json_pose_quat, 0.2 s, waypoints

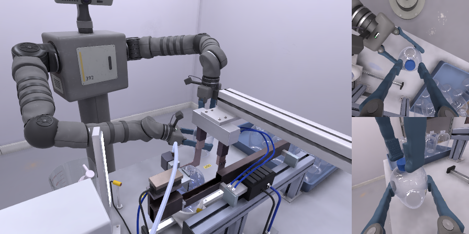R 588 181 69, 50 80 -32, 85 -53 0, 89. L 586 178 154, 0 0 -100, -6 100 0, 46. Camera 1012 -469 564, -60 66 -45, 72 69 5
{"right": {"position": [0.588, 0.181, 0.069], "rotation": [0.284, -0.710, -0.393, -0.511], "gripper": 0.089}, "left": {"position": [0.586, 0.178, 0.154], "rotation": [0.001, 0.029, -1.000, -0.002], "gripper": 0.046}}

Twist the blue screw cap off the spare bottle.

{"right": {"position": [0.588, 0.181, 0.067], "gripper": 0.082}, "left": {"position": [0.586, 0.178, 0.147], "rotation": [0.000, 0.001, -1.000, -0.002]}}
